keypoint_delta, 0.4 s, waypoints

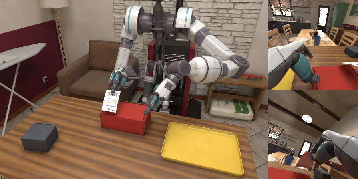R -112 508 920, -26 44 -86, -31 -88 -36, 0, tips 21 49 152, 25 65 155, 9 55 79. L 61 544 821, -60 80 -1, 13 11 99, 50, tips 21 -10 153, 21 -106 155, 9 -55 93. Base. Camera 699, 0 48 88, 100 1 0

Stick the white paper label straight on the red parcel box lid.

R560513496498500499498499499t502509497i501490496m500500500 L500500500499500496500501505t500500500i500500500m500500500 B500500500
